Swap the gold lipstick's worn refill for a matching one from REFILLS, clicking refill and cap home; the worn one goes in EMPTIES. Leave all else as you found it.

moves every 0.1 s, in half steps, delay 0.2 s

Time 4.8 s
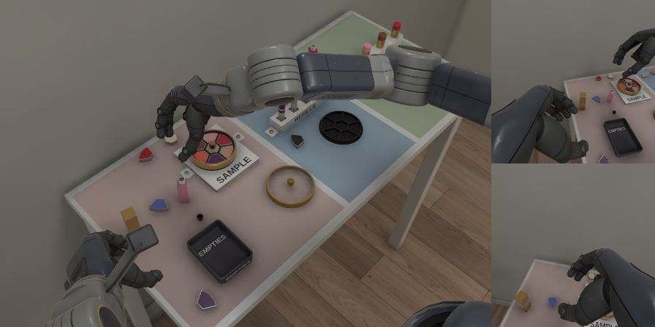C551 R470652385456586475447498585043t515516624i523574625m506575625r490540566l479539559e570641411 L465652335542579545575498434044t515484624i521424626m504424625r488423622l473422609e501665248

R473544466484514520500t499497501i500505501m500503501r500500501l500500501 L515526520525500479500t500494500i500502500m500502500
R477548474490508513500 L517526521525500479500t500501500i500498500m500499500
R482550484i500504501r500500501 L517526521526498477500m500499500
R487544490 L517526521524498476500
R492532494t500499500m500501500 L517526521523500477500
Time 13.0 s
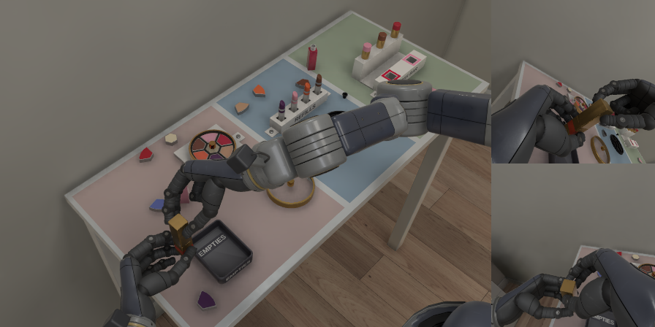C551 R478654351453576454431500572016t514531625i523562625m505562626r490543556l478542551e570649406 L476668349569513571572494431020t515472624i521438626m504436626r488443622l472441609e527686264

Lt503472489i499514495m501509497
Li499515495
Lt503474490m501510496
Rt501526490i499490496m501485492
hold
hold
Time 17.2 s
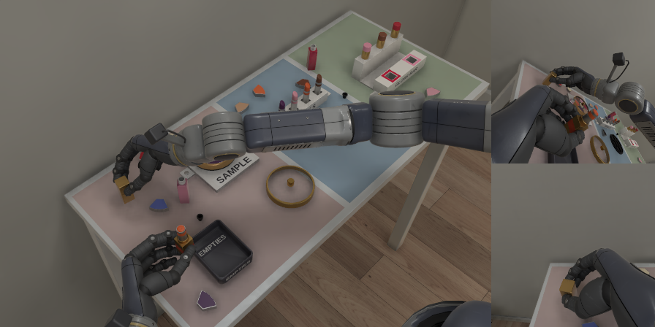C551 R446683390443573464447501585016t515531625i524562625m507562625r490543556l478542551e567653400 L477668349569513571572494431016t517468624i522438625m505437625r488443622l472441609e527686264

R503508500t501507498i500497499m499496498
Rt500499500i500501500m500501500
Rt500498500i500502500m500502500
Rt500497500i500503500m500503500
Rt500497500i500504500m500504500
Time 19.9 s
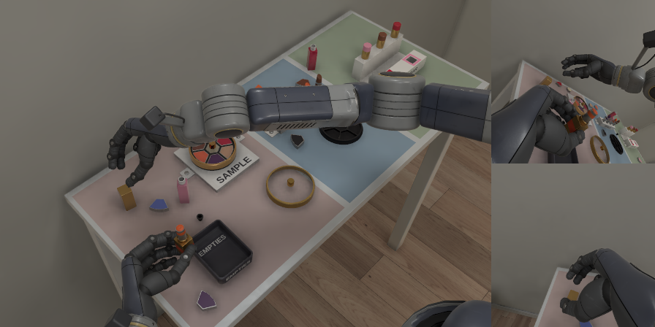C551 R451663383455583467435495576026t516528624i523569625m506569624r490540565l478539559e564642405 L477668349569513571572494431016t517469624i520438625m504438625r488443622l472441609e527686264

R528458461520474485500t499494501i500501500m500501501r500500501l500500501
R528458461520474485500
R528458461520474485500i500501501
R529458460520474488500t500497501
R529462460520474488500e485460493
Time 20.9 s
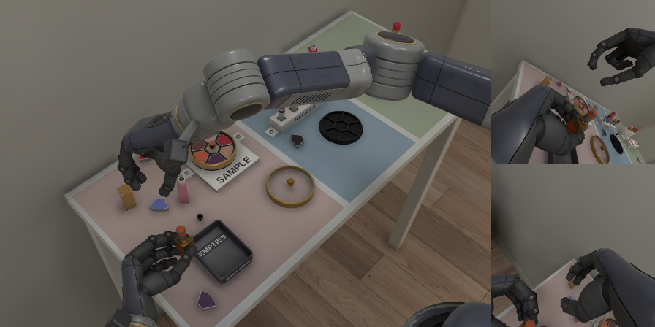C551 R468646361493599489406497534028t515525625i523568625m506568625r490541566l479539560e557623402 L477668349569513571572494431016t516469624i520438625m504438625r488443622l472441609e527686264

R536514454511484489500
R527510465509486492500
R516506482
R509500495501498498500
hold
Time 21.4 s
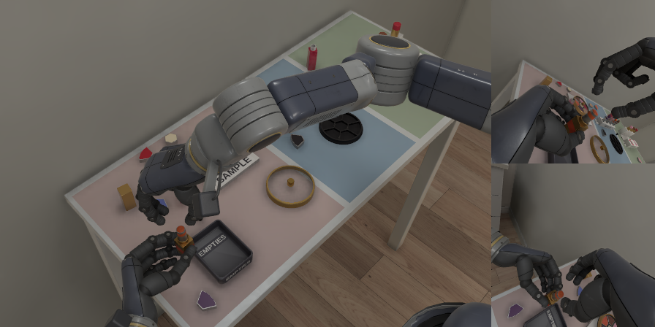C551 R476649350503600498402503521028t515525625i523568625m506568625r490541566l479539560e554622399 L477668349570513571572494431016t516469624i520438625m504438625r488443622l472441609e527686264

R502498501
R502502501
R506512499498500499500e503498505
R509524502t500503500i500497500m500497500e505506507
R509532502498500499500t501507498i500497499m500498499
R507536501t500504500i500497500m500497500
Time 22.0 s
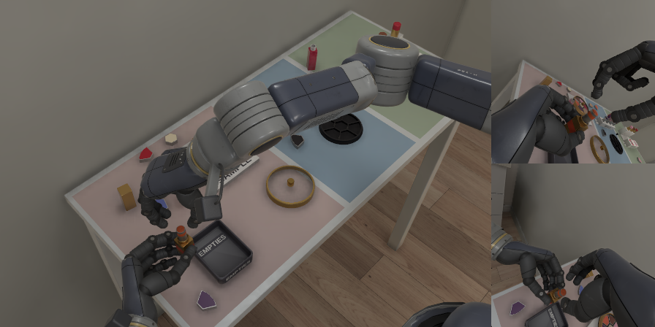C551 R477652350504600498402504520027t515525625i523568625m506568625r490541566l479539560e555623400 L477668349569513571572494431016t516469624i520438625m504438625r488443622l472441609e527686264

R504528501t500504500i500495500m500496500
R503516500i500497501
R503508500t500503500i500495500m500496500
Rt500504500i500494500m500496500
Ri500494499m500496500
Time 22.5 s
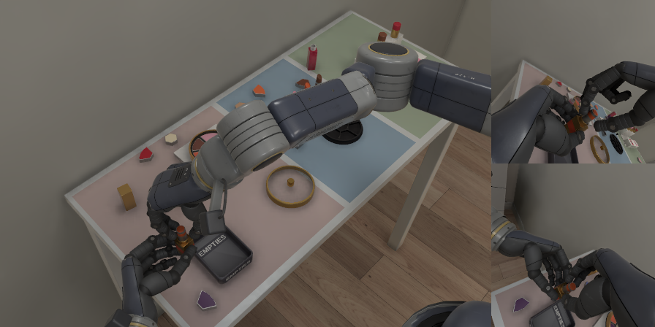C551 R478659351505600497402505520016t515532624i523562626m506562625r490541566l479539560e556627400 L477668349570513571572494431016t516469624i520438625m504438625r488443622l472441609e527686264

Rt500504500i500499499m500496500 Lt501474490i500516494
Rt499500500m500496500
Rt500499500i500501500m500495500
Rm500498500
Rt500508498i499497499m500498498l500500499
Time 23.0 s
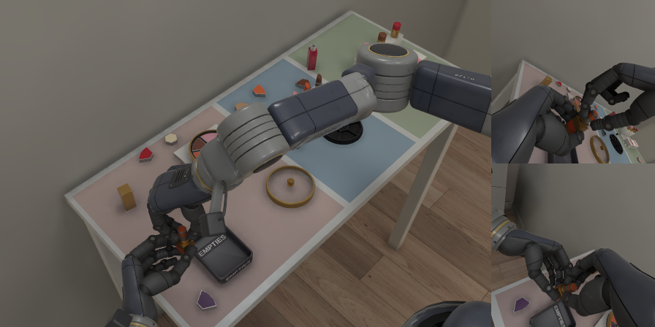C551 R478659350505600497402505520009t515534625i524559625m506557625r490541566l479539560e556627400 L477668349569513571572494431016t515469624i521438625m504437625r488443622l472441609e527686264

Rt501514496i499494498m500496497r500500497l500500497
Rt501512497l501500497
R503496500t501512496i499493498m500496498r500500497
R503492500t501513495i498492497m500495498r500500497l501501498
R503488500l500500498 Lt503474490m500510496
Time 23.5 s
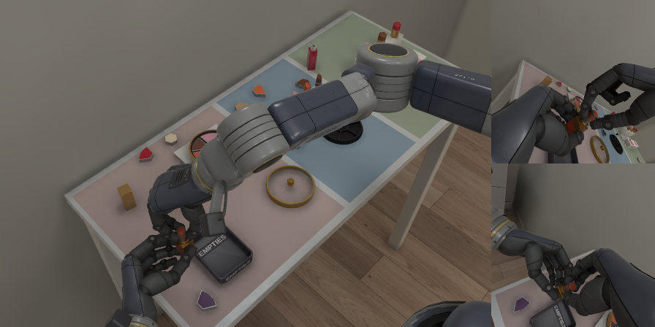C551 R478659350505600497402505520005t515537624i524559625m506555624r490540563l479539557e556627400 L477668349569513571572494431016t514469624i521438625m505437625r488443622l472441609e527686264

R502486501i498491497r500500497l500500498
R502486501r500500497l500500498
R503486500
R503486500r500501497l500501498
hold
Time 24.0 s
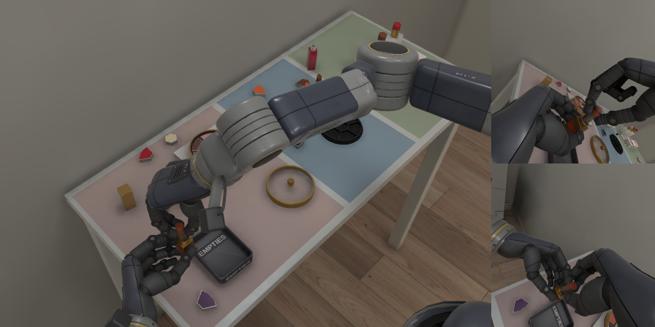C551 R478656351505600497402505520004t515537624i524559625m506554624r490540559l479540554e555625400 L477668349569513571572494431016t515469624i521438625m504437625r488443622l472441609e527686264

hold
Rt502513496r499501499l500501499
hold
R503496500
R503482500t501511497i499492498m499497499r500501499 Lt504474490
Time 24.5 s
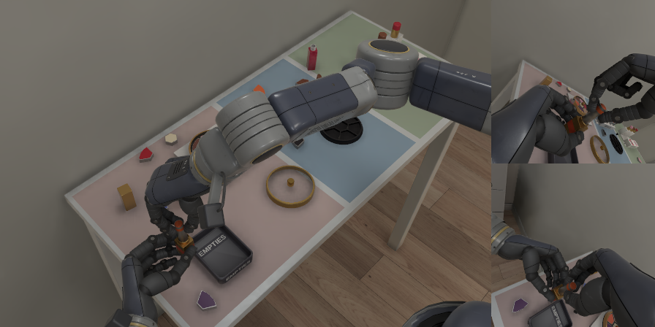C551 R478655351505600497402505520004t515537624i524559625m506554624r490542557l478541552e555625400 L477668349569513571572494431016t515469624i521438625m504437625r488443622l472441609e527686264

R502466501t501510497
R505456504t501509497i499493497
R513456510499500502500t501508497m500498499e506474512
R530470529487500507500r500501500e531504542
R548490546476502511500m500499500e558544566
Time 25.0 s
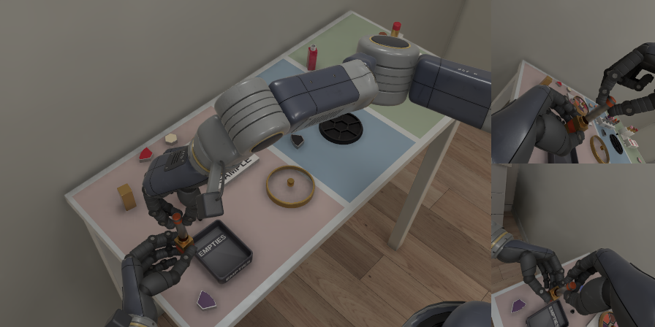C551 R478648351504600497402505520004t515538624i524559625m506554624r490543556l478542551e555620400 L477668349570513571572494431016t516469624i521438625m504437625r488443622l472441609e527686264

R547510544470502512500e566560562
R535524533469500511500t502510497i498492498
R523538523468500508500m500498499
R515548517467500507500 L501498498
R512552514467500507500t502510497i498490497m500497499
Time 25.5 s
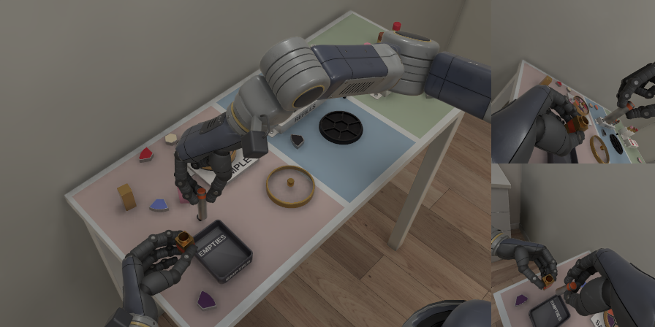C551 R487649360494596473402500521004t515538624i524559625m506554625r490543556l478542551e572637414 L477668349570513571572494431016t516469624i521438625m504437625r488443622l472441609e527686264

R512554514467500507500t502511497
R510554513465500508500
R510554513467500507500e559570483
R510556510472500506500e550558481
R508558506481500505500
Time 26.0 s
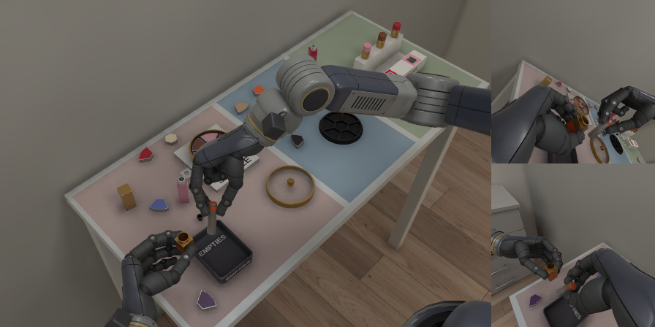C551 R489663363488582443402500521004t515538624i524559626m506553625r490543556l478542551e589659412 L477668349569513571572494431016t516469624i521438625m504437625r488443622l472441609e527686264

R506562502489500504500
R506562499494502501500
R506556499497502500500
R504546498499500502500
R503534500
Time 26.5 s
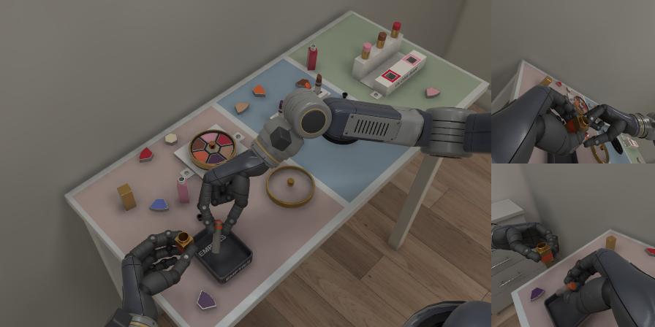C551 R491680364485572433402500521004t515538624i524559626m506553625r490543556l478542551e598670406 L477668349569513571572494431016t516469624i521438625m504437625r488443622l472441609e527686264

R503522500t502509497i498492497m500498499
R503510500t501503499i499497499m500499500
Rt500499500i500501500m500501500
Rt500498500i500502500m500502500
Rt500497500i500503500m500504500
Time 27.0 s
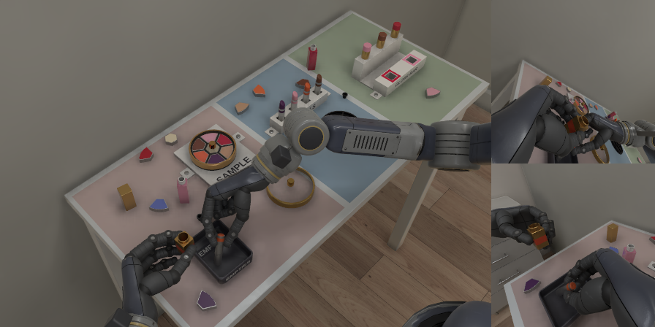C551 R491687364485572432402500521005t515537624i524560626m506553625r490543556l478542551e599673403 L477668349569513571572494431016t516469624i521438625m504437625r488443622l472441609e527686264

Rt500496500i500504500m500505500
Rt500491500i500509499m500513500r500498503l500499501
Rt500492500i500506499r500499503l501498505
Ri500503500m501508501r500498506l500499504
Rl500499503
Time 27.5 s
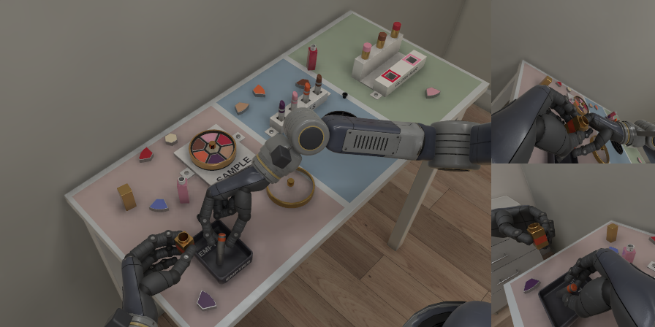C551 R491687364485572432402500521020t515530624i524567625m506563625r490542557l478541552e599673403 L477668349569513571572494431016t516469624i521438625m504437625r488443622l472441609e527686264

Rl500500502
Rr500500502
Rr500500502l501500502
Rr500500502
Rr500500502l500500502
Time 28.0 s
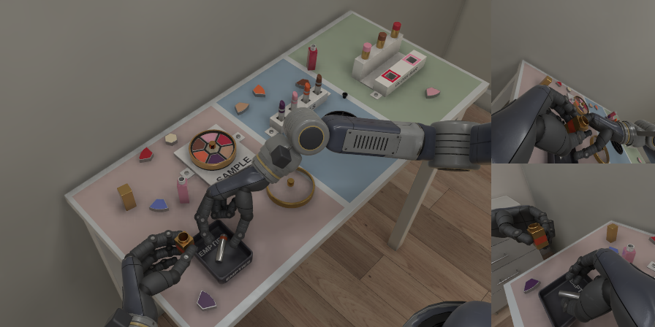C551 R491687364485572432402500521027t515526624i524568626m507568626r490541563l478540557e599673403 L477668349569513571572494431016t516469624i521438625m504437625r488443622l472441609e527686264

R501496498
R500482500r500499501e494488511
R502462501e488478519
R502436504503500500500l501499501
R503420510504500498500
R511430521507506495500
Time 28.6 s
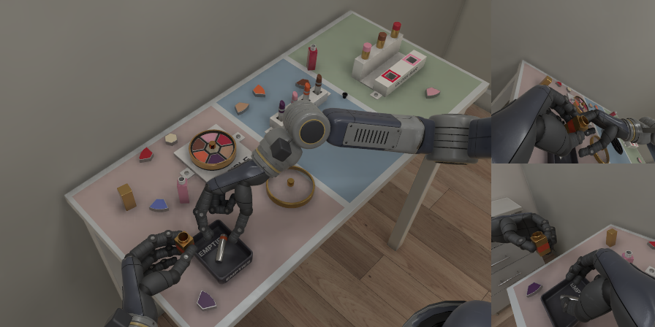C551 R491679364485573433402499521027t515526624i524568626m507568626r490540566l478539559e597668407 L477668349569513571572494431016t516469624i521438625m504437625r488443622l472441609e527686264

R521448537509514492500
R531470558511522489500
R538486571513528487500e525480527
R541494573512528484500e529482525
R543496575512528484500e527482521
